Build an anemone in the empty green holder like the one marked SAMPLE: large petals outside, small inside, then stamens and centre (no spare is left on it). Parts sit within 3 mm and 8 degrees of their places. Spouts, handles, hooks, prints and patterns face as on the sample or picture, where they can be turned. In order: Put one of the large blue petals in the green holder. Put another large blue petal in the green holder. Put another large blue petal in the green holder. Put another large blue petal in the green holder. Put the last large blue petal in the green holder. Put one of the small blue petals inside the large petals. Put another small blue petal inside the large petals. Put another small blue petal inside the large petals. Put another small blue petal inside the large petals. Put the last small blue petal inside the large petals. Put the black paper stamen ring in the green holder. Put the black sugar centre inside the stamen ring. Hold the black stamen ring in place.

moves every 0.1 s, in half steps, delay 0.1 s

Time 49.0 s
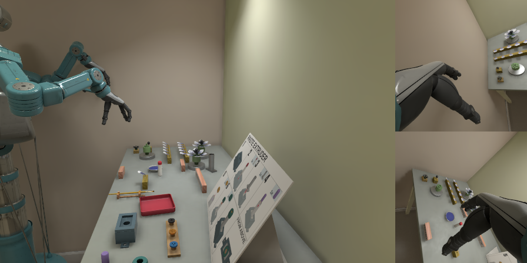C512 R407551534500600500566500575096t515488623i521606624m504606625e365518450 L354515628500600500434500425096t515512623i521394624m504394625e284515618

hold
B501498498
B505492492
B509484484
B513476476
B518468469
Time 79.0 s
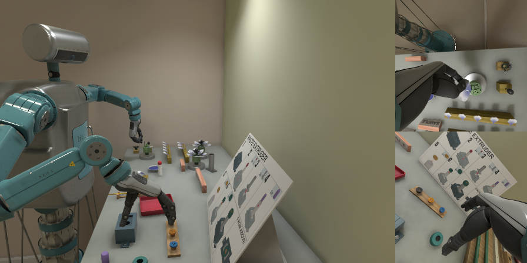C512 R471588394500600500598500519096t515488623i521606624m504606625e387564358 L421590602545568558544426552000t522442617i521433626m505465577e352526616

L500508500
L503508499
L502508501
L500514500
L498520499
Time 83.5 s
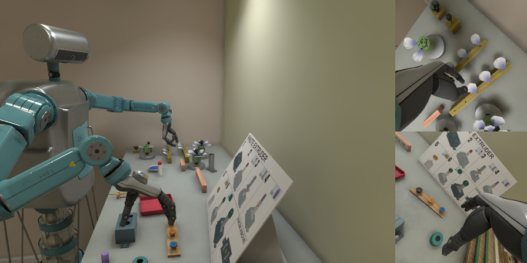C512 R471588394500600500598500519096t515488623i521606624m504606625e387564358 L469599618574566508566425510000t519451621i521424625m505465577e381543612

L519520503
L525512503
L524506501
L517504502
L510502503
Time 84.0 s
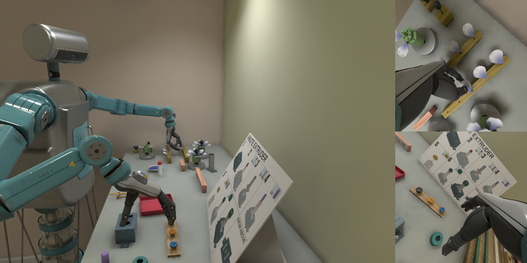C512 R471588394500600500598500519096t515488623i521606624m504606625e387564358 L475605619575566508565425510000t519451621i521424625m505465577e387546610

L504500500
hold
hold
Lt502489494i500504500
hold
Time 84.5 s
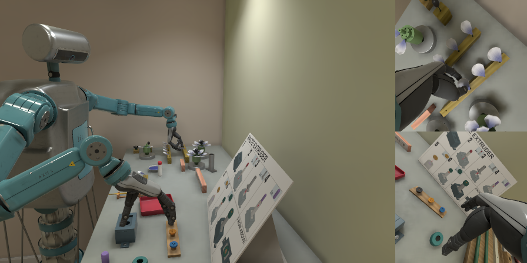C512 R471588394500600500598500519096t515488623i521606624m504606625e387564358 L476605619575566508565425509000t519451621i521424625m505465577e388546609

Lt502491495
Li500504500
Li500504500
Li500504500
Li500503500
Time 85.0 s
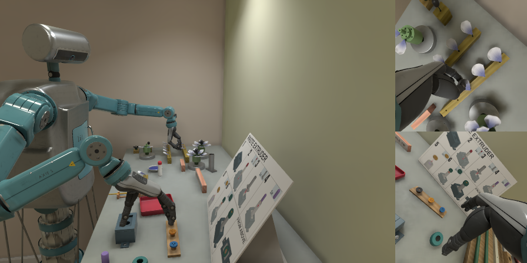C512 R471588394500600500598500519096t515488623i521606624m504606625e387564358 L476605619575566509565425509000t522442616i521430625m505465577e388546609

Lt499499500i500504500
Lt499497499
Lt499495498i501505499
Lt500495499i501505499
hold
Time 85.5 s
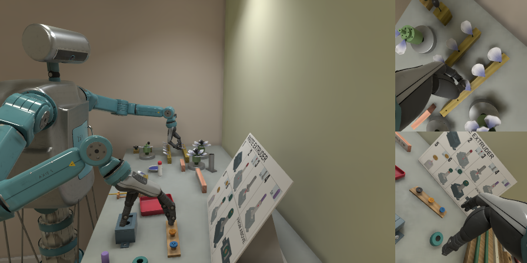C512 R471588394500600500598500519096t515488623i521606624m504606625e387564358 L476605619575566509565425510000t521442616i522432626m505465577e388546609

Lt500497499
L500496500
L500488500
L500476500
L502466501
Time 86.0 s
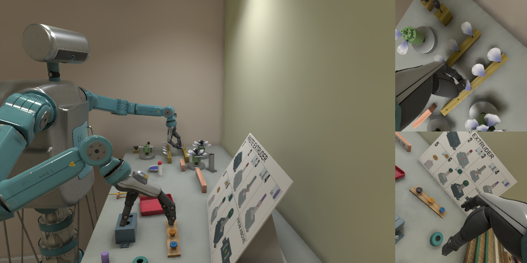C512 R471588394500600500598500519096t515488623i521606624m504606625e387564358 L476603619575566509565425510000t522441617i522432626m505465577e388546609

L500462500
L500466500
L500480500t499501499i498501499
Lt499503499
hold
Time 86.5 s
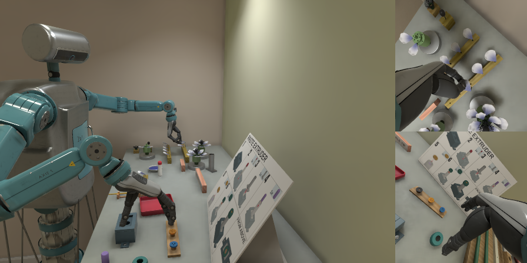C512 R471588394500600500598500519096t515488623i521606624m504606625e387564358 L476596619575566508565425510000t522442616i521432626m505465577e388543610

hold
Lt500500501i500502500
Lt500497500
Li501503500
Li502503500
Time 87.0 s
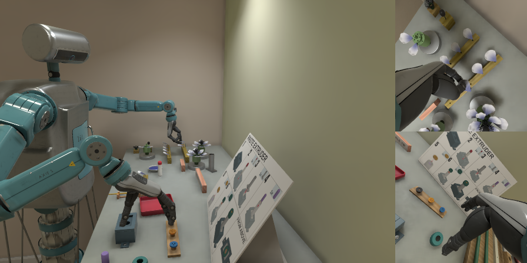C512 R471588394500600500598500519096t515488623i521606624m504606625e387564358 L476596619575566509565425510000t521443616i520432625m505465577e388543610

hold
hold
hold
hold
hold
L487486500500504500500
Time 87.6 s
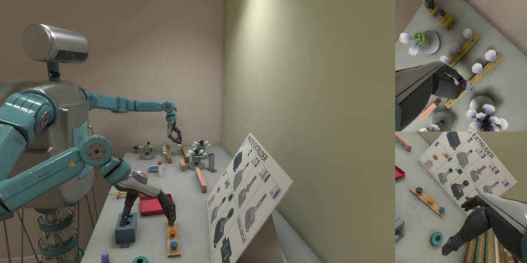C512 R471588394500600500598500519096t515488623i521606624m504606625e387564358 L476596619575566508565425510000t522443617i523433626m505465577e388543610

L468472498500508500500
L438456494497514501500
L411446490496520503500
L388456487496524504500
L376474486496528504500
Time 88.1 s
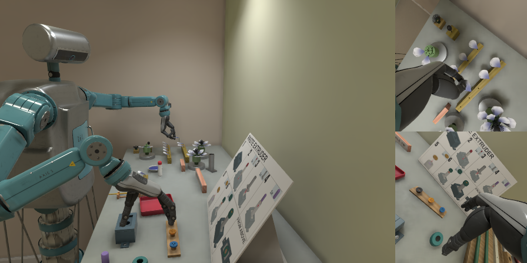C512 R471588394500600500598500519096t515488623i521606624m504606625e387564358 L464587618574567501567426504000t522443617i523433626m505465577e375537615

L369490485496530507500
L368496484496530507500
L374500485496530507500
L386502486496526504500e406438474
L413512491496520504500
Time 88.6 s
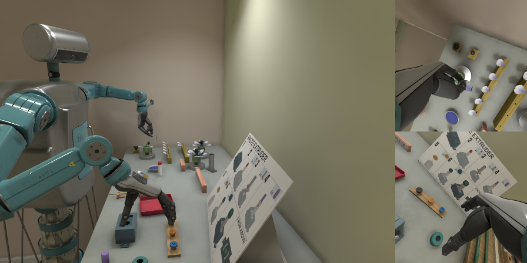C512 R471588394500600500598500519096t515488623i521606624m504606625e387564358 L430584613569570481569429488000t522443617i523433626m505465577e345519615

L441524493498514504500
L469528496
L489524499
L498514499
L500506500
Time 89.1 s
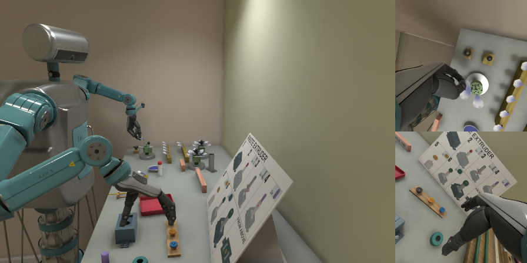C512 R471588394500600500598500519096t515488623i521606624m504606625e387564358 L415589611565571473569430481000t522443617i523433626m505465577e335513611

L500500500500502500500
L500500500
hold
hold
L501504503499500502500
L500508504499502502500
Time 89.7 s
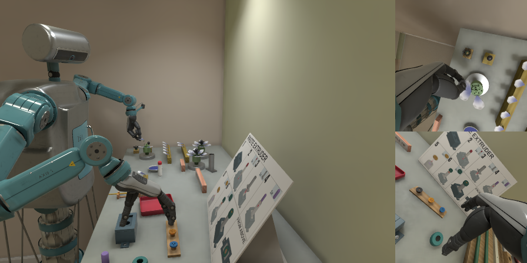C512 R471588394500600500598500519096t515488623i521606624m504606625e387564358 L415590611564571472569430481000t522443617i523433626m505465577e335513611

L499510502
L500508500
L501506498
L501508498
L500514500
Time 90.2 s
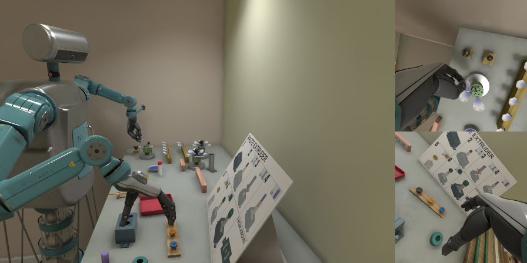C512 R471588394500600500598500519096t515488623i521606624m504606625e387564358 L415592611564572471569431481000t522443617i523433626m505465577e336514612

L499520502
L499524502
L500522500
L500518500
L500512500
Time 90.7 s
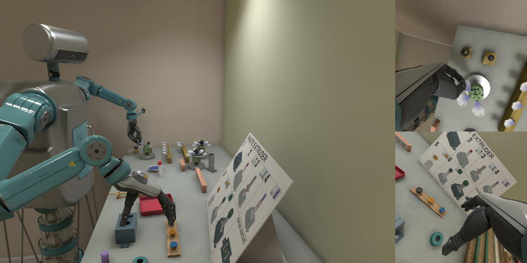C512 R471588394500600500598500519096t515488623i521606624m504606625e387564358 L415597612564571471569430481000t522443617i523433626m505465577e337515613

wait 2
L500500500
hold
Lt499509504i500496500
Lt500512506i500497500
Lt500512506i499497500
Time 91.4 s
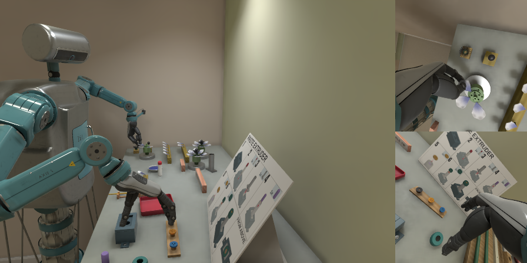C512 R471588394500600500598500519096t515488623i521606624m504606625e387564358 L415598612564572471569431481000t521444617i523432626m505465577e338515613

Lt499507503i499497499
Lt499500500i499497500
Lt499497499i499496500
Li500496500
Lt499498499i500497500
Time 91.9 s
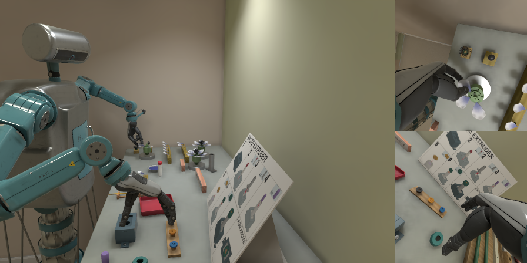C512 R471588394500600500598500519096t515488623i521606624m504606625e387564358 L415598612564572471569431481000t520453622i521427626m505465577e338515613

hold
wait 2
L495498502
L487496505
L479494507
L473488509
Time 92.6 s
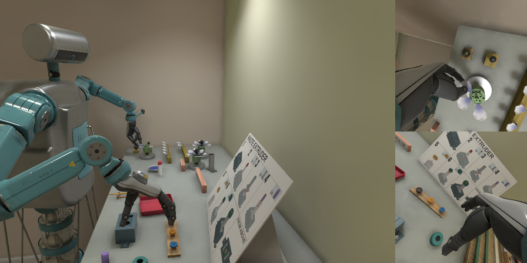C512 R471588394500600500598500519096t515488623i521606624m504606625e387564358 L414598612564572471569431481000t520452621i521424626m505465577e337515612

L478474509
L488464507
L505470507500498500500
L522482509500494500500
L547488514501490498500
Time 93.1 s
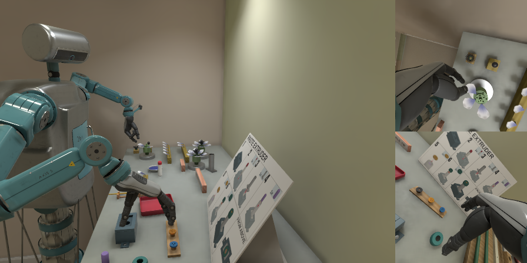C512 R471588394500600500598500519096t515488623i521606624m504606625e387564358 L411591614564571472569430481000t520452621i521424626m505465577e333511610

L570492521502484496500
L591496527502478496500
L606500530503474495500
L614500531503472495500
L616500532503472495500
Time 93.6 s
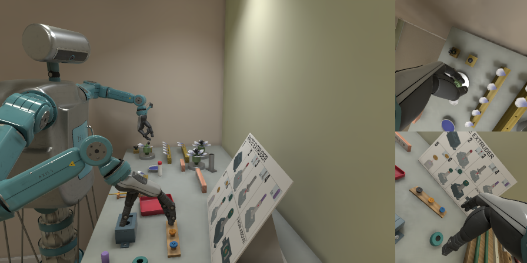C512 R471588394500600500598500519096t515488623i521606624m504606625e387564358 L433590622570570485569428493000t520452621i521424626m505465577e346521615

L614504531505472494500
L609510532505474494500e599552493
L596524527504478496500e591540487
L578538523504482496500
L550548516504486497500
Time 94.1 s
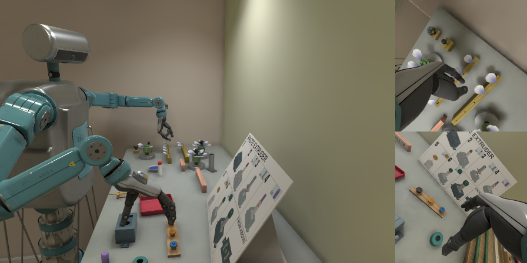C512 R471588394500600500598500519096t515488623i521606624m504606625e387564358 L462593630574567503567426507000t520452621i521424626m505465577e372537615

L529550510503492499500
L517540506503496499500
L516530503
L519520503
L523512503
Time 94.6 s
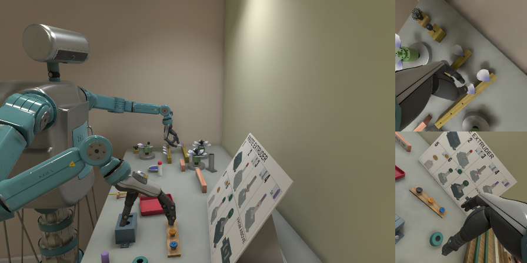C512 R471588394500600500598500519096t515488623i521606624m504606625e387564358 L469604632575566508565425509000t520452621i521424626m505465577e382543612

L522506504
L519502503
L511500501
hold
hold
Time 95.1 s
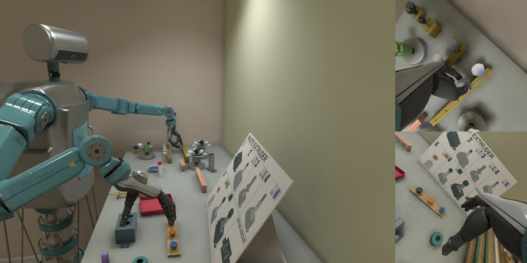C512 R471588394500600500598500519096t515488623i521606624m504606625e387564358 L474605633575566509565425509000t520452621i521424626m505465577e388545609

Lt502490495i500505500
Li500504500
Lt502491495i500504500
Li500504500
Li500505499
Li500504500
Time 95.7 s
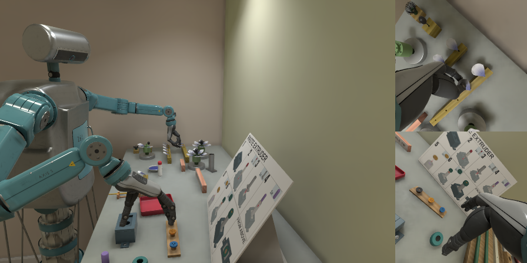C512 R471588394500600500598500519096t515488623i521606624m504606625e387564358 L474605633575566509565425509000t522442616i521430626m505465577e388545609

Li500504499
Lt499498500i499504500
Lt498497499i499504499
Lt499496499i499504500
hold
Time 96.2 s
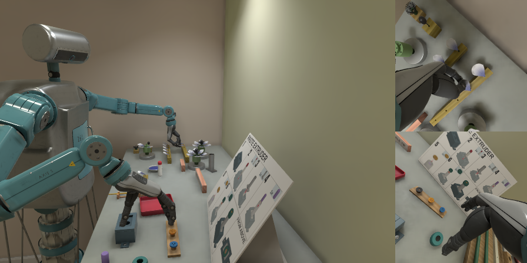C512 R471588394500600500598500519096t515488623i521606624m504606625e387564358 L474605633575566509565425509000t521442617i521432626m505465577e388545609

Li500505499
hold
L500496500
L500490500
L500476500
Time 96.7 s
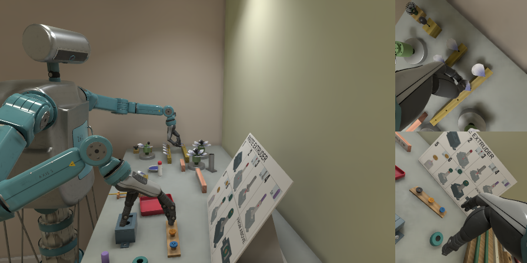C512 R471588394500600500598500519096t515488623i521606624m504606625e387564358 L474604633575566509565425509000t521442617i521433626m505465577e388545609

L500464500
L500462500
L500466500
L502480501
hold
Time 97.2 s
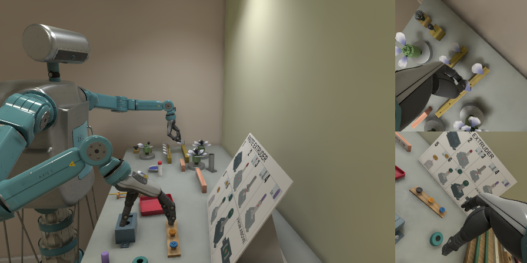C512 R471588394500600500598500519096t515488623i521606624m504606625e387564358 L474596633575566509565425509000t521442617i521433626m505465577e387542611

hold
hold
L490488497500510500500
L478474496500522500500
L456456494502540501500
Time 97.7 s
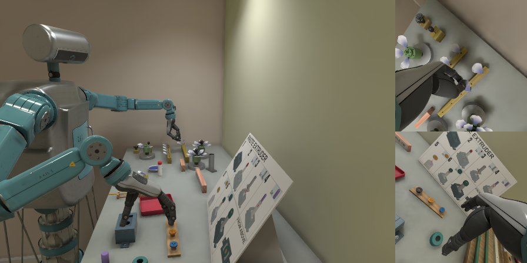C512 R471588394500600500598500519096t515488623i521606624m504606625e387564358 L473594632575566505566425506000t521442617i521433626m505465577e386541611

L438446490501558503500
L424456487501574503500
L416474485501584503500
L412490484504588502500
L415496483504590502500
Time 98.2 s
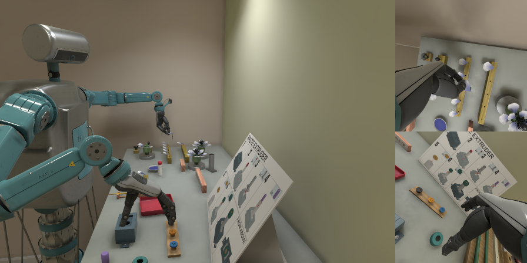C512 R471588394500600500598500519096t515488623i521606624m504606625e387564358 L454584628563568462558426465000t521442617i521433626m505465577e370534616

L416500481504590502500
L417500479503588499500
L421500479503584499500
L429502481503576499500
L447514485502560501500
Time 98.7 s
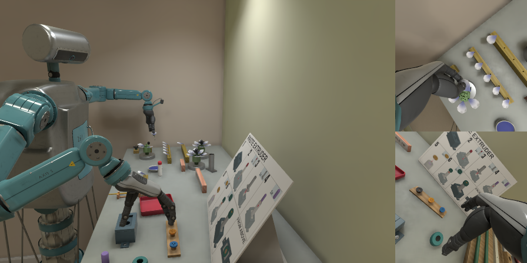C512 R471588394500600500598500519096t515488623i521606624m504606625e387564358 L430584621518570431514428432000t521442617i521433626m505465577e355527617

L465524489500540500500
L481528493500522500500
L492524498
hold
L500504500
